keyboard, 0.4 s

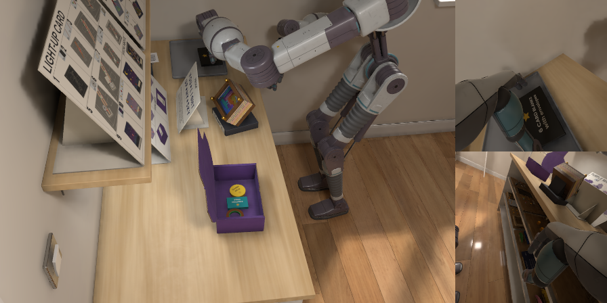R 237 1331 1782, -1 100 -1, -52 -1 -85, 43, tips 22 26 153, 30 90 155, 5 90 155. L -72 1227 1884, 0 100 0, 17 0 -99, 119, tips 21 32 141, 30 -148 141, 6 -149 143. Base. Camera 2063, 1 71 71, 100 -1 0

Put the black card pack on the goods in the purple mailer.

R> x1 L> d1 f18 s2 q1 thumb 0 -8 6 index 0 13 9 middle 0 13 9
